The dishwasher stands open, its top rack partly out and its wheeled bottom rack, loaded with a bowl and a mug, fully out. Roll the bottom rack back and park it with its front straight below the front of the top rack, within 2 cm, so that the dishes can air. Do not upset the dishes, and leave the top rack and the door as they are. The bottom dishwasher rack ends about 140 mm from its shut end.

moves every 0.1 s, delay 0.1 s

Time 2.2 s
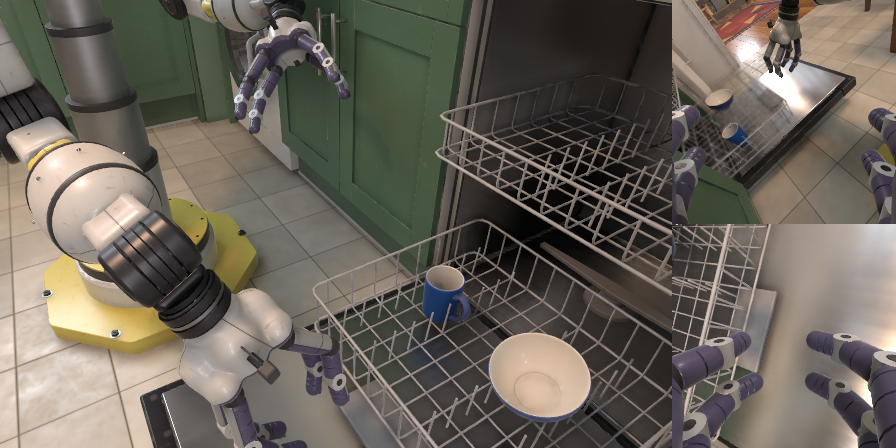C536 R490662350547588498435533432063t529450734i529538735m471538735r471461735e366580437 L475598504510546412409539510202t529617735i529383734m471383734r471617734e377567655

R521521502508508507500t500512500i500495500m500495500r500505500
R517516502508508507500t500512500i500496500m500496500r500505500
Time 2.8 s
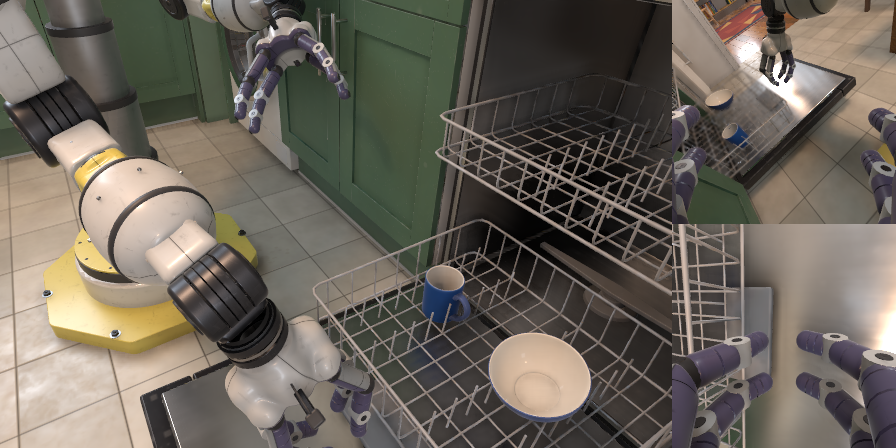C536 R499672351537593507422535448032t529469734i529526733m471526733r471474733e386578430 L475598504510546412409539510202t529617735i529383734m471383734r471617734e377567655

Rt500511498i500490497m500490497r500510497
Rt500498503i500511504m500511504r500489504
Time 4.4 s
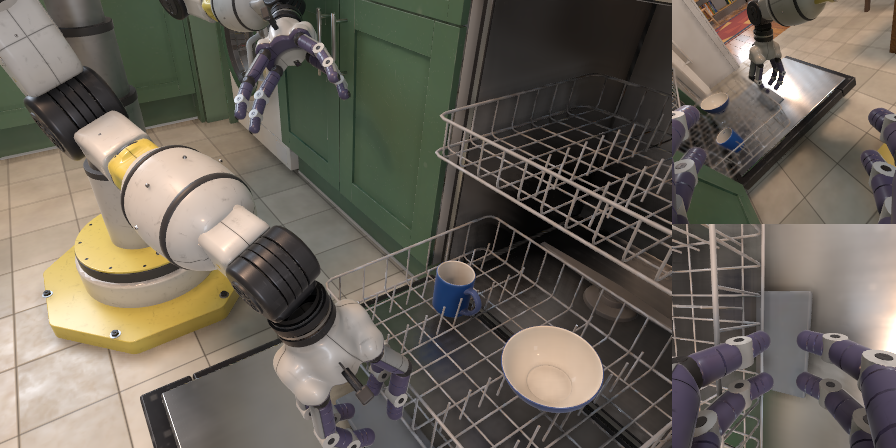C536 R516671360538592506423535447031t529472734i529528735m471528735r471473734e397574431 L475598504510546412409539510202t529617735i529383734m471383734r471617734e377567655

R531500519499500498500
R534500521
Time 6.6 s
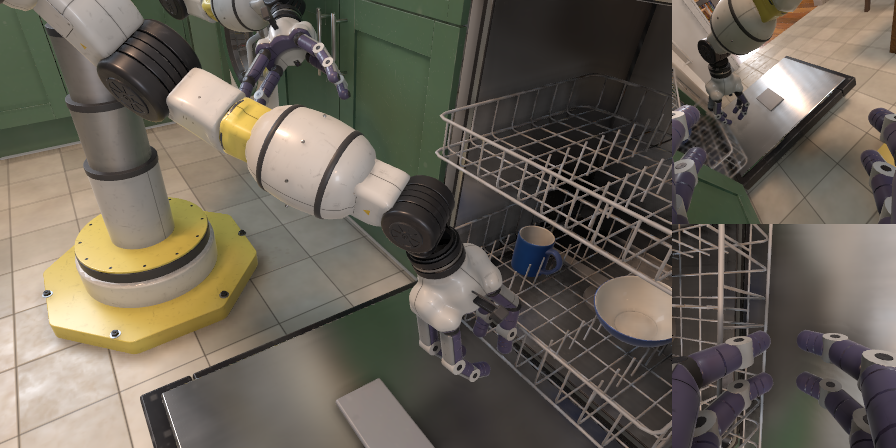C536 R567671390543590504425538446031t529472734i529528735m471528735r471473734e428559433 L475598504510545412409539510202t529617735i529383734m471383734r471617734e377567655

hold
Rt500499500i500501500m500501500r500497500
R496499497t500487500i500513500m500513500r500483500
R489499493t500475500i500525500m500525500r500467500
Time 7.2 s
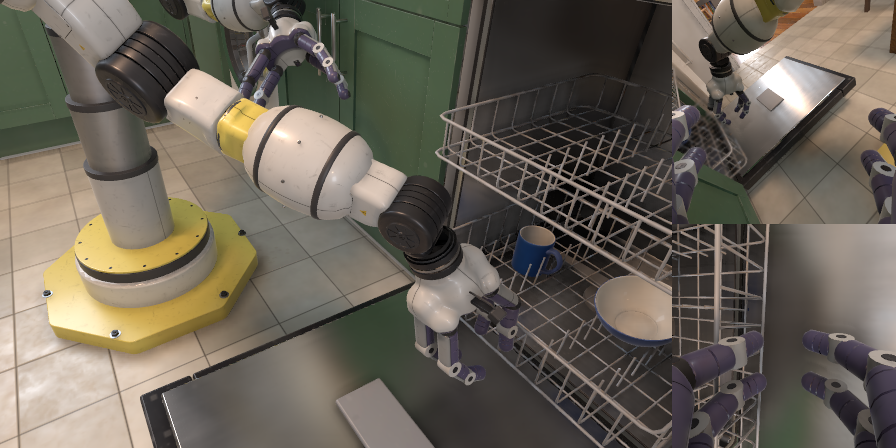C536 R565671389543590504425538446056t529458735i529540735m471540735r471458734e426560434 L475598504510545411409539510202t529617735i529383734m471383734r471617734e377567655

R457489474r500484499e459524496
R456482473r500505501e459522495
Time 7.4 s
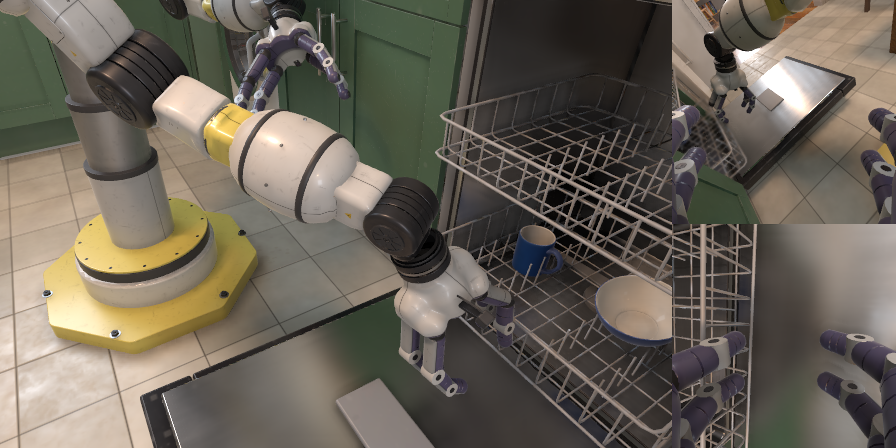C536 R556669383544590503425538446101t529436734i529563735m471563735r471423732e415566434 L475598504510545411409539510202t529617735i529383734m471383734r471617734e377567655

R460478476i500501500m500501500r500512502e467516498
R467477480r500509501e477510501
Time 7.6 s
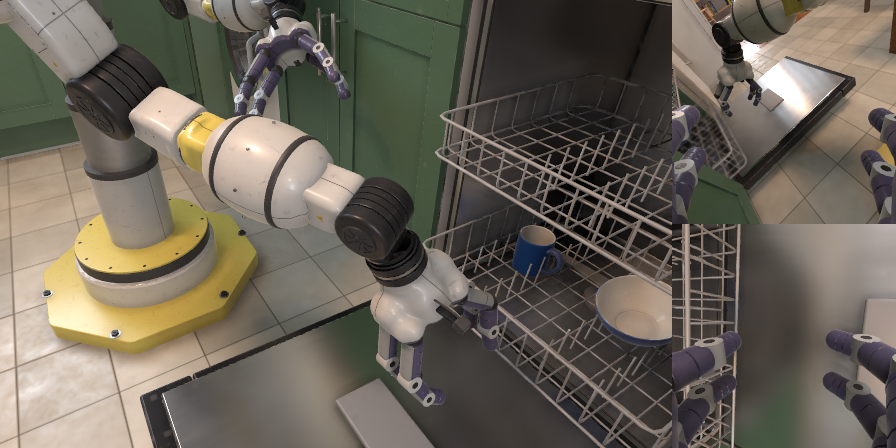C536 R548665379544590503425538446104t529435734i529565735m471565735r471426733e410569434 L475598504510545411409539510202t529617735i529383734m471383734r471617734e377567655

R475480485e485506500
R484486490
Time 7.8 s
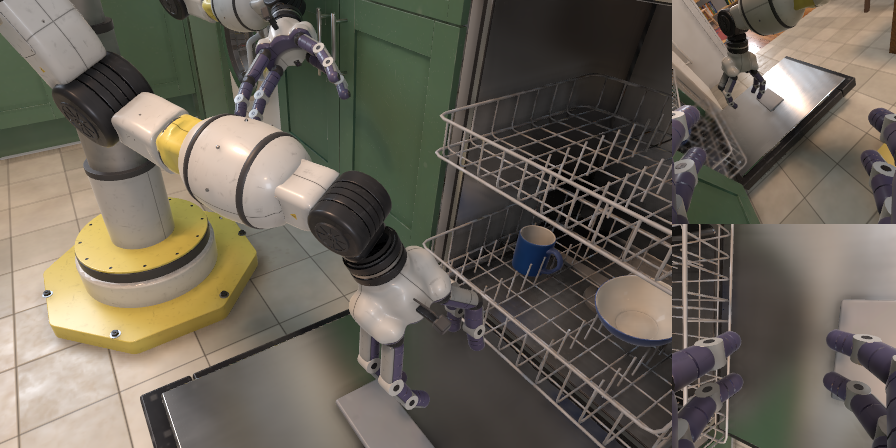C536 R541660375544590503426539446104t529435734i529565735m471565735r471433734e405571435 L475598504510545411409539510202t529617735i529383734m471383734r471617734e377567655

R493493495
R497498498
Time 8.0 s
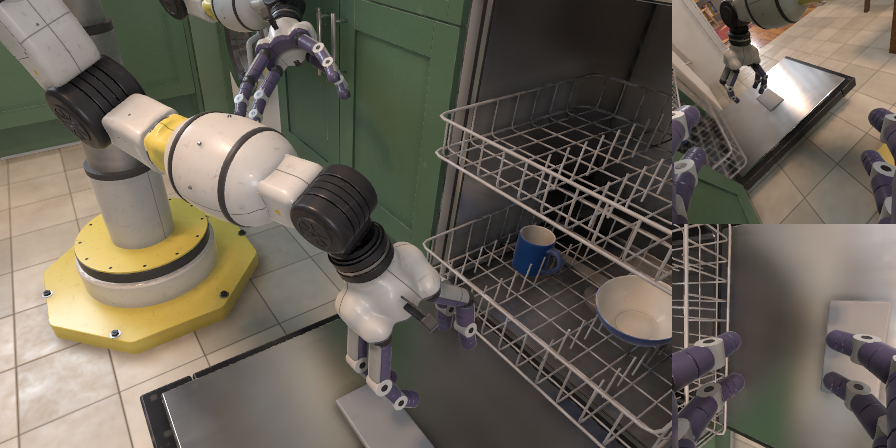C536 R537657373545589503426539446104t529435734i529565735m471565735r471434734e402572435 L475598504510545411409539510202t529617735i529383734m471383734r471617734e377567655

hold
R500500500
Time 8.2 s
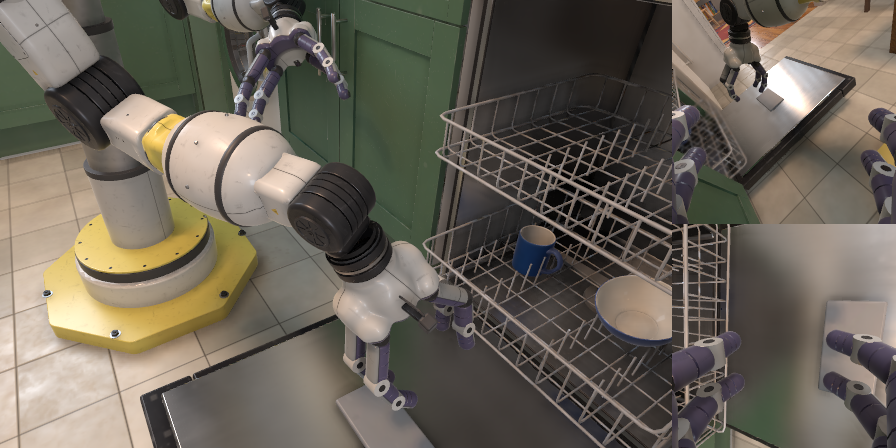C536 R537656372544590504425539446104t529435734i529565735m471565735r471434734e402572435 L475598504510545411409539510202t529617735i529383734m471383734r471617734e377567655

hold
hold
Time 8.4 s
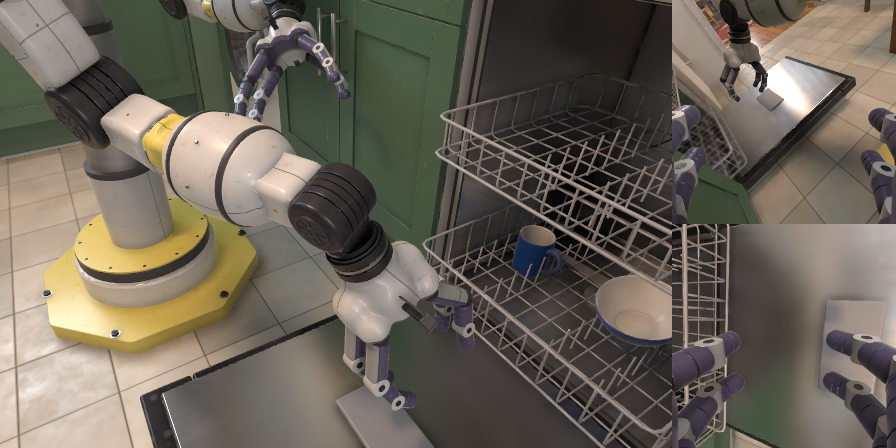C536 R537656372544590504425539446104t529435734i529565735m471565735r471434734e402572435 L475598504510545411409539510202t529617735i529383734m471383734r471617734e377567655

hold
hold
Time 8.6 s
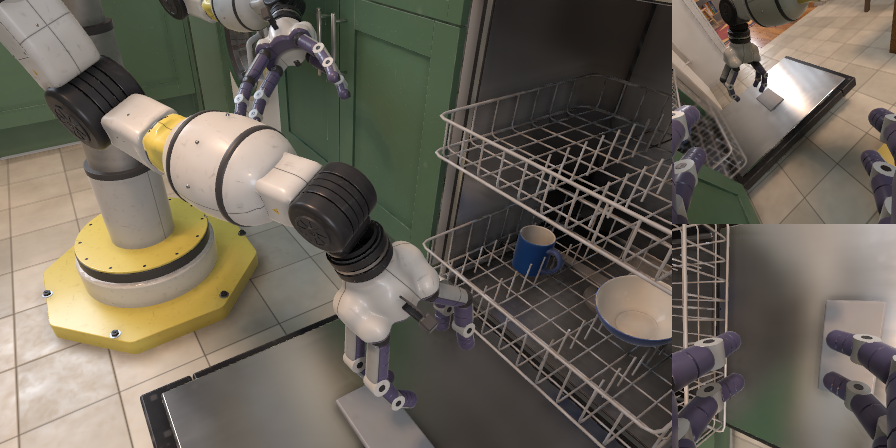C536 R537656372543590504425538446104t529435734i529565735m471565735r471434734e402572435 L475598504510545411409539510202t529617735i529383734m471383734r471617734e377567655

hold
hold
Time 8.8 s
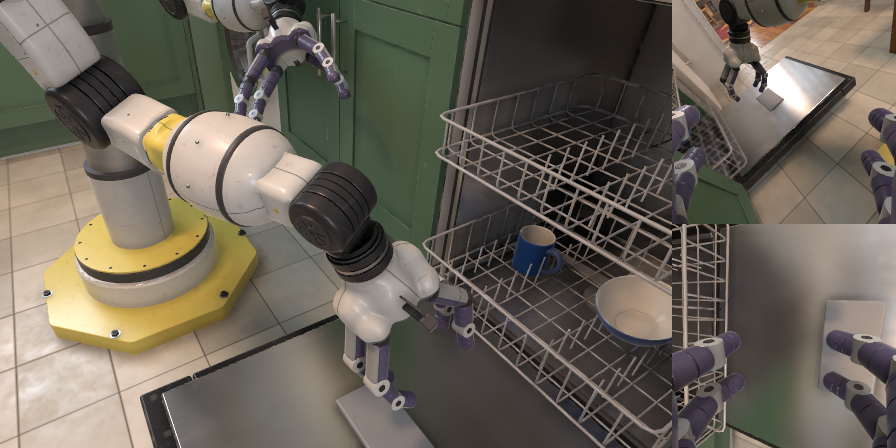C536 R537656372543590504425538446104t529435734i529565735m471565735r471434734e402572435 L475598504510545411409539510202t529617735i529383734m471383734r471617734e377567655

hold
hold
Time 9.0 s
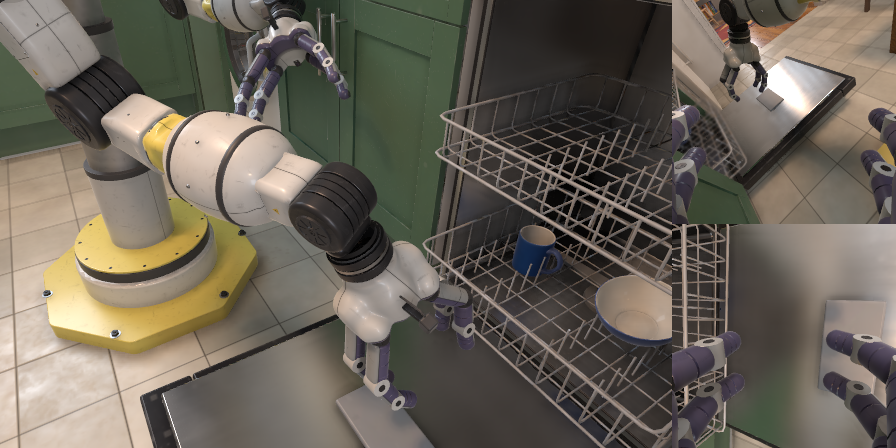C536 R537656372543590504425538446104t529435734i529565735m471565735r471434734e402572435 L475598504510545411409539510202t529617735i529383734m471383734r471617734e377567655

done
